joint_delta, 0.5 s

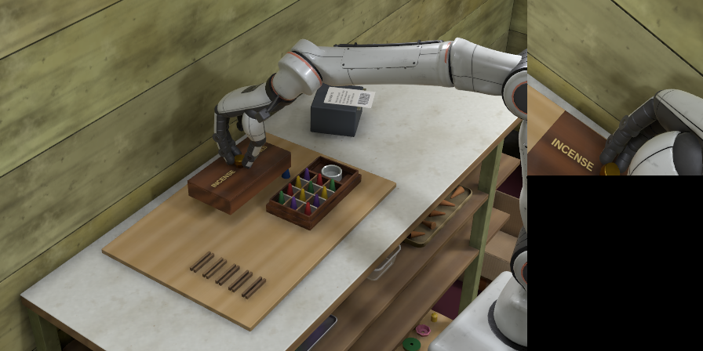R joints -18 6 97 -25 44 9, 664 188 138, 6 0 -100, 99 10 6, 14, tips 22 50 176, 34 84 178, 9 86 178, -14 59 80, -31 59 73. Torso joints 304. Camera -393 1241 1182, 55 -59 -59, -74 -68 -2

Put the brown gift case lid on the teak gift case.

R592354647603490348486t502523492i498489497m500489495r499502499l500500500
